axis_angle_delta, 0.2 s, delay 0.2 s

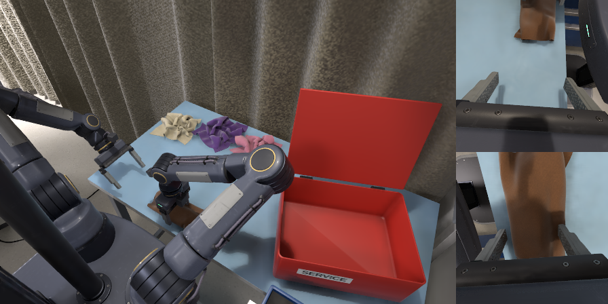R 295 -14 26, 1 0 -100, 100 1 1, 84. L 308 214 54, 0 -67 -75, -100 -1 0, 108. Base. Camera -66 -451 868, 59 38 -72, 54 -84 0

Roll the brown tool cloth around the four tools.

right position: 0.0 0.0 -0.5; rotation: 0.02 -1.00 0.02 4.3; gripper: 8.1
left position: 0.0 0.0 0.0
base: 0.0 0.0 0.0
